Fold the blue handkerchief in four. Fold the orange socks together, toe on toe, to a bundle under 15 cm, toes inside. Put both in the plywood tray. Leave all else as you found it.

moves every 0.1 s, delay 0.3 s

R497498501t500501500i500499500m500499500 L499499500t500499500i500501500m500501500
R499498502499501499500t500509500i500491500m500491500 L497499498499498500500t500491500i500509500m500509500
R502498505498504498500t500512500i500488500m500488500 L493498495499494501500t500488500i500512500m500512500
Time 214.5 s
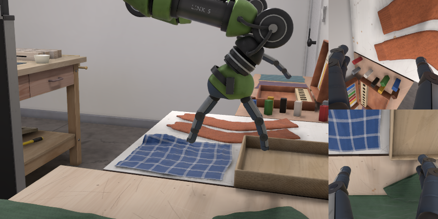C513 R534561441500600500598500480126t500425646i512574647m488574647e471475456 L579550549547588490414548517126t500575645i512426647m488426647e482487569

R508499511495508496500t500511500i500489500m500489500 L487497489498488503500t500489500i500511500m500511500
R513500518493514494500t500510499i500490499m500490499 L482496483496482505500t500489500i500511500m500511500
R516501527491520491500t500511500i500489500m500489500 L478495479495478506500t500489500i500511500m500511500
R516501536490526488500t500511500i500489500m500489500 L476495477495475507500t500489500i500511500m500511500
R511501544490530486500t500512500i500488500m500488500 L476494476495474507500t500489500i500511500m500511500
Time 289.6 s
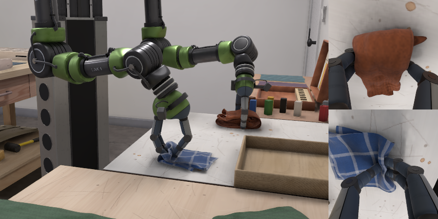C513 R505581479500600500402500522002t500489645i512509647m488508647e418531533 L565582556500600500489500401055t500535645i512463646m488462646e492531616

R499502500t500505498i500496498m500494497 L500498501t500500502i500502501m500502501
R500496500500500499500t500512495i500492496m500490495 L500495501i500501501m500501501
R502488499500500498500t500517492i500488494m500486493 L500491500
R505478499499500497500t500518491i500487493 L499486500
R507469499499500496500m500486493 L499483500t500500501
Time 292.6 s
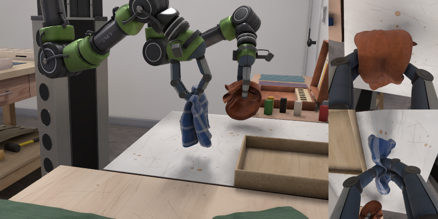C513 R518545476517599496404517522000t500492645i512505647m488504647e427530527 L565558556500600500489500401032t500524646i512476646m488475646e496531613

hold
hold
hold
hold
hold
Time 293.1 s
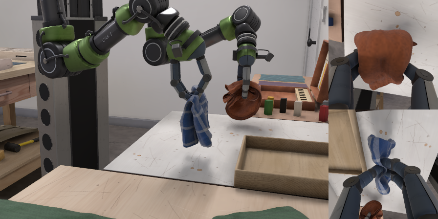C513 R518545476517599496404517522000t500492645i512505647m488504647e427530527 L565558556500600500489500401032t500524646i512476646m488475646e496531613

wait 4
R506498497499500498500 L500499500
R515496494499500496500 L500499498
R529492487498501494500 L501498496
R541489482498501491500 L503497493500499500500
R549488478498501490500 L504497491
R554488476497501489500 L505496488
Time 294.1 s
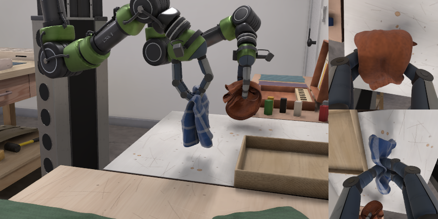C513 R519545475518598496404519522000t500492645i512505647m488504647e428530526 L565558555500600500489500401032t500524646i512476646m488475646e496531613

R556489475497501488500 L506496486500499500500
R557491475497502487500 L507495484
R557495474497502487500 L507494483
R558498474496502487500 L507494482500499500500
R559502473496501487500 L508493481499498500500
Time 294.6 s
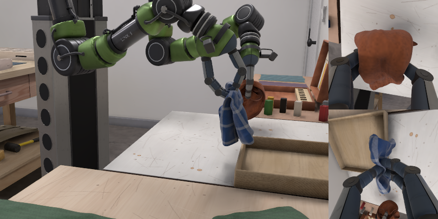C513 R540541466531595492408532522000t500492645i512505647m488504647e440527518 L567557551500600500490500401032t500524646i512476646m488475646e499530611

R559504473496501487500 L508494481
R559507475497501487500 L508494480
R557509476497502487500 L508494481500499500500
R554512479497502488500 L508494481500498499500
R550514481497502489500 L508494481
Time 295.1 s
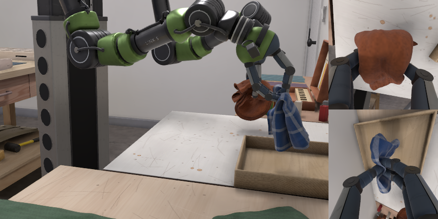C513 R565540454547587487415549522000t500492645i512505647m488504647e453520511 L570554543500600500492500400032t500524646i512476646m488475646e505529606

R541515485497501491500 L507494483
R533515488497501493500 L506495485500499500500
R526515491497501494500 L505495487
R519517493496501496500 L505495487
R513520496496501498500 L505495486500499500500
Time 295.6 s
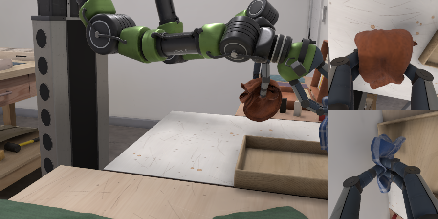C513 R589545445560578484425562521000t500492645i512505647m488504647e467510503 L574552535500600500494500400032t500524646i512476646m488475646e510527601

R505523498496501500500 L506495485
R496526500495501501500 L506495484499499500500
R487529503495500502500 L507494483499499500500
R480531505498500500500 L507494482
R475531507501500497500 L507494482500498499500
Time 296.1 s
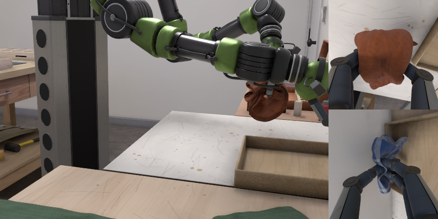C513 R597554442564574479428567518000t500492645i512505647m488504647e477500499 L577551529500600500495500400032t500524646i512476646m488475646e514526597

R473531506503500496500 L506495484
R473530507504500495500 L505495486
R475527507503500496500 L504496489
R476523507502500497500 L503496491
R479517506501500498500 L502497494
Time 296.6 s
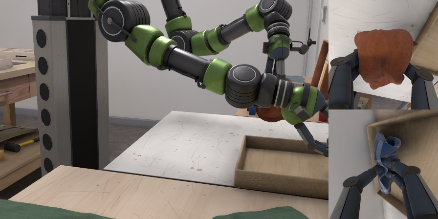C513 R591567444564573478429568517000t500492645i512505647m488504647e474503500 L580549522500600500497500400032t500524646i512476646m488475646e518523592

R483510505501500498500 L501498496500499500500
R489504504
hold
R497499501
hold
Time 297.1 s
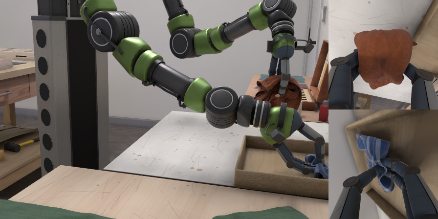C513 R582577446567571480432570519000t500492645i512505647m488504647e467510502 L582548518500600500497500400032t500524646i512476646m488475646e520521589

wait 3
L499499501
R498497501
L499499502
hold
R498498501 L499499501
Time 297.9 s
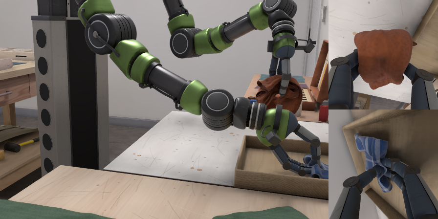C513 R581577447568571480432571520000t500492645i512505647m488504647e466511503 L582548518500600500498500400032t500524646i512476646m488475646e521521589

hold
hold
R496496502
R492493503t500511495i500493496m500492495
R488493504t500497498i500506498m500506498
R486492504t500485500i500517500m500517499
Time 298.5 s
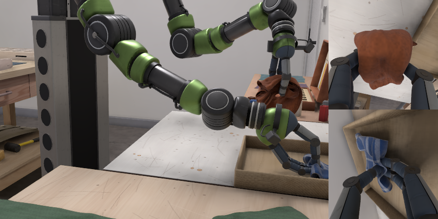C513 R581577447568571481432571520000t500492645i512505647m488504647e465511503 L582548518500600500498500400032t500524646i512476646m488475646e521521589

R485490504500500501500t500482501i500519500m500519500
R486485504500499503500t500485502i500515501
R488478504500499504500t500493500i500507500
R490473503500499506500t500498500
R490470502501499507500
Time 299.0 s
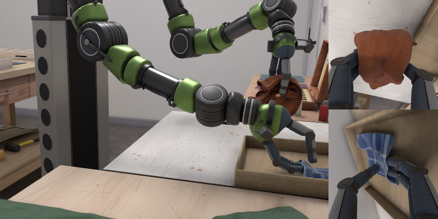C513 R577575448568571481432570520019t500481645i512517646m488517646e459516507 L582548518500600500498500400032t500524646i512476646m488475646e521521589

R488467501501498508500
R481462498501498510500
R472458494501498513500
R463460489502498514500
R461466487502498514500
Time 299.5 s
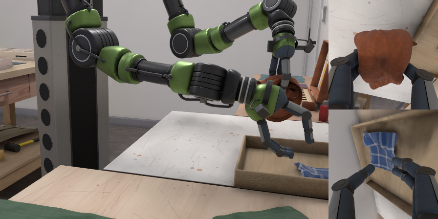C513 R572564449562576483426564518032t500475645i512524646m488524647e453520510 L582548518500600500498500400032t500524646i512476646m488475646e521521589

R467475488502498511500
R477483492501499508500m500499500
R488490495
R495495498
hold
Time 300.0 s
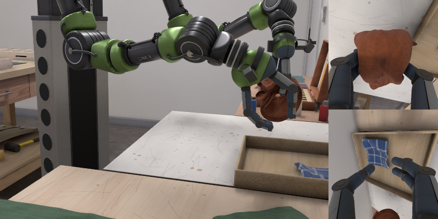C513 R559550446548587486415550517032t500475645i512524646m488525647e449522509 L582548518500600500498500400032t500524646i512476646m488475646e521521589

R499499501
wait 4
R500500501
hold
hold
hold
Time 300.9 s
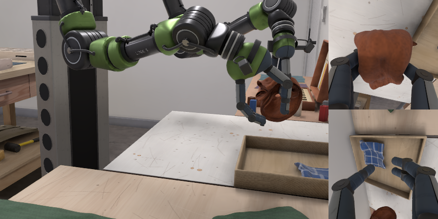C513 R556548445545588487413547517032t500475645i512524646m488524647e449521508 L582548518501600500498500400032t500524646i512476646m488475646e521521589

R493499497500499500500 L499498501
R485499493500498501500 L499498500
R472499486499497502500 L498498494
R462499481499496503500 L496499485
R454499478499496503500 L494499472500499500500
R453500477499496503500 L492500461500498500500
R460499480499496503500 L490501453500497500500
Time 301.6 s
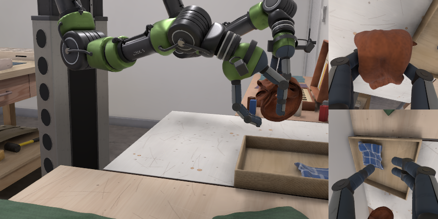C513 R552548443544589487412546515032t500475645i512524646m488524647e447522508 L582547517500600500498500400032t500524646i512476646m488475646e521521589

R471499485 L490501449500497500500
R483500492499498502500 L490501447499497500500
L490501447499497500500
L489501447499497500500
L489502448499497500500
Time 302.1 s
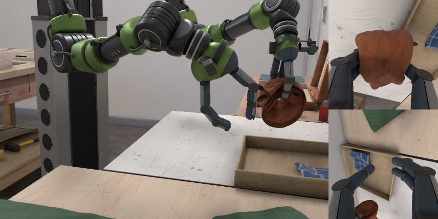C513 R535548434541590488410542509032t500475645i512524646m488524647e441523506 L579548501500600501501501400032t500524646i512476646m488475646e523517580

L490507452500497499500
L491514458
L492522467
L493528475499499500500
L495531486
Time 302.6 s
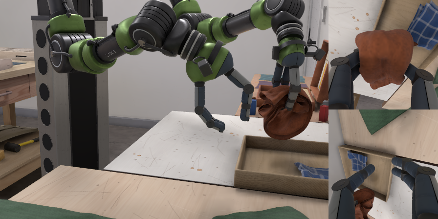C513 R533548433540591488409541508032t500475645i512524646m488524647e440523506 L574549479500600501505501400032t500524646i512476646m488475646e524508566

L497531495
L499532503
L499531507
L500530510
L500528510
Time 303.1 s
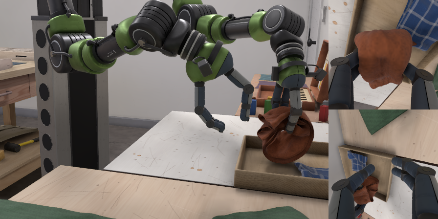C513 R533548433540591488409541508032t500475645i512524646m488524647e440523506 L572561469500600501507501400031t500524646i512476646m488475646e525502560

L499524509
L499520507
L499516505
L500513504
L500508503
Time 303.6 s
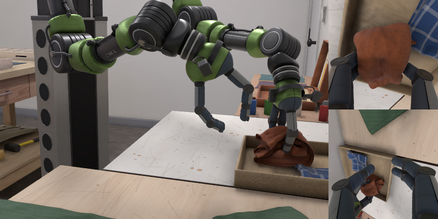C513 R533548433540591488409541508032t500475645i512524646m488524647e440523506 L572574471500600500507500400031t500524646i512476646m488475646e525504561

hold
hold
hold
hold
hold
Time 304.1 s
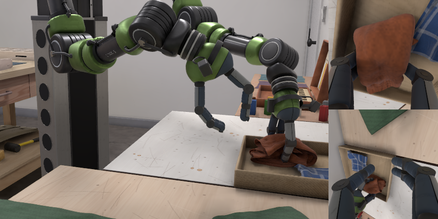C513 R533548433540591488409541508032t500475645i512524646m488524647e440523506 L572579472500600500507500400031t500524646i512476646m488475646e525504561

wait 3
L500499502t500503500i500498501m500498501
L500498502t500515501i500486502m500486502
Lt500528501i500473501m500474501
Lt500530500i500471500m500472500
L499498501i500477499m500476498
L499498500i500489498m500488498
Lt500503499i500497499m500496499
L499497499500501500500m500501500
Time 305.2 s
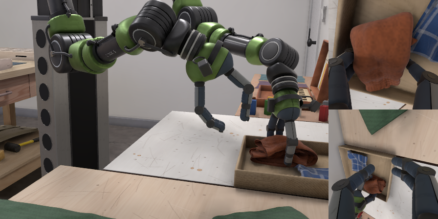C513 R533548433540591488409541508032t500475645i512524646m488524647e440523506 L572579473500600500507500400077t500548647i512454648m488454648e525504561

hold
L499497499
hold
L499496500
L499493500500501500500
